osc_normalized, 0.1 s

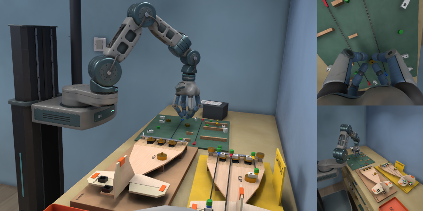R 487 224 877, -1 0 -100, -55 84 0, 24, tips 0 -21 155, 20 0 155, 0 21 155, -22 0 155. Base. Camera 848 -1126 1254, -34 91 -24, 93 35 4

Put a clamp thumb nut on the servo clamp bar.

[-0.004, 0.075, -0.041, 0.011, -0.003, 0.029, 0.61, 0.000, 0.000, 0.000, 0.000, 0.000, 0.000, 0.000, 0.000, 0.000, 0.000, 0.000, 0.000, 0.000, 0.000, 0.000]
